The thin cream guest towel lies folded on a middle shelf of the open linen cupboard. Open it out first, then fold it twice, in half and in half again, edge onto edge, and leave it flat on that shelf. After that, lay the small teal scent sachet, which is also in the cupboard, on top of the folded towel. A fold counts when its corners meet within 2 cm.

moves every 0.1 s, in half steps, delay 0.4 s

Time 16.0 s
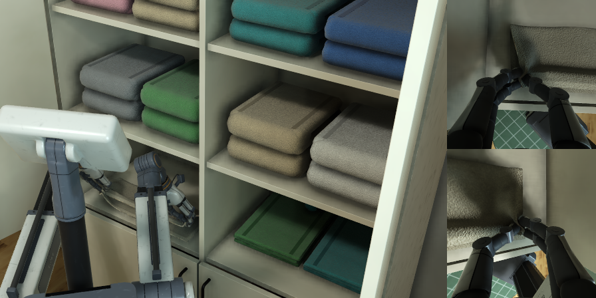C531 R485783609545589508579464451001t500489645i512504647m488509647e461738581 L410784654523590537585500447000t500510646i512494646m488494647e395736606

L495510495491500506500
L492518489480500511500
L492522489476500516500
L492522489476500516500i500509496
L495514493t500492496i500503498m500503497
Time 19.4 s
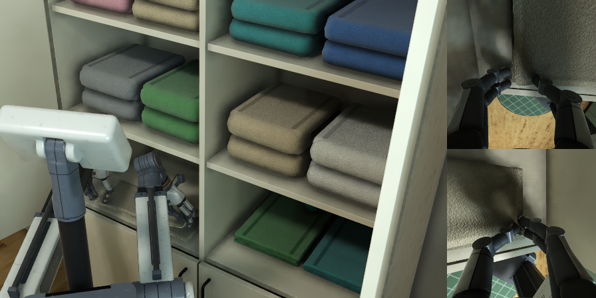C531 R485783609545589508579464451001t500489645i512504647m488509648e461738581 L406792651500600500587500452033t500525645i512475647m488475647e404737626

L503502495t500493499i500506499m500505499
L503502495t500488496i500510497m500510497
L505502495t500486495i500512496m500512496
Lt500489496i500509497m500510497
L503502495t500492498i500506499
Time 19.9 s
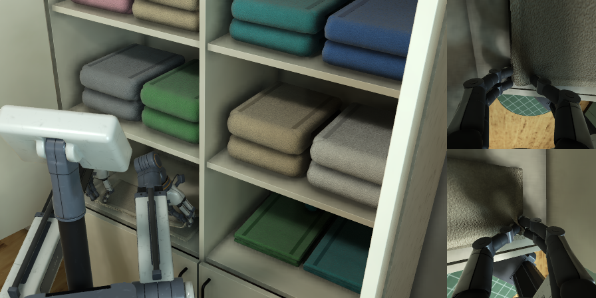C531 R485783609545589508579464451001t500489645i512504647m488509648e461738581 L407792650500600500587500452027t500522645i512478647m488478646e405737625

L505502495i500505499m500505499
L505502495t500493498i500505499m500505499
L506502497i500506499m500506499
L505502495t500493498
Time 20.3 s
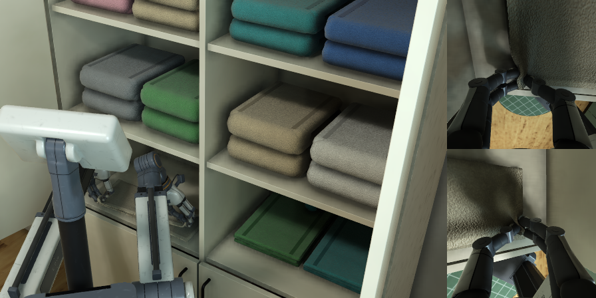C531 R485783609545589508579464451001t500489645i512504647m488509648e461738581 L408792650500600500587500452005t500511641i512489643m488489643e406737625

L505504495i500506498m500507498
L505504495t500492497i500507498
Lt500492497m500507498
L502502498t500492497
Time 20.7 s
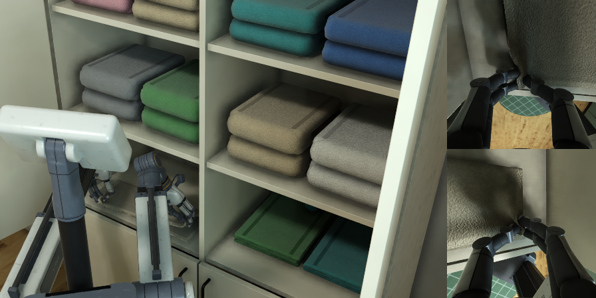C531 R485783609545589508579464451001t500489645i512504647m488509648e461738581 L409792649500600500587500452004t500510642i512490644m488489644e407737624

Lm500508498
Lt500491496i500508497
hold
Lm500508497
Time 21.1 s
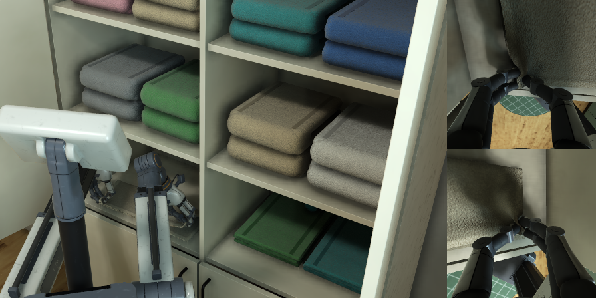C531 R485783609545589508579464451001t500489645i512504647m488509648e461738581 L409792649500600500587500452003t500510643i512490645m488489645e407737624

hold
L498502500
L496502501
L494502503t500494498i500505498m500505498
L494502503t500502501i500498501m500498501
L494502503t500507502i500494501m500494501
L494502501t500509502i500492501m500492501
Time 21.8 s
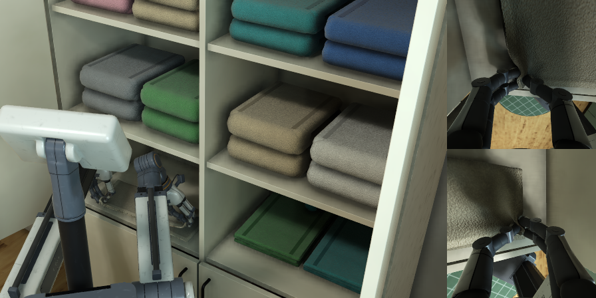C531 R485783609545589508579464451001t500489645i512504647m488509648e461738581 L409792649500600500587500451003t500510643i512490645m488490645e407737624

L494502503t500511502i500491501m500491501
L494502503t500510502i500495501m500495501
L494502501t500512501i500495500m500495500
L494502501t500511501i500496500m500496500
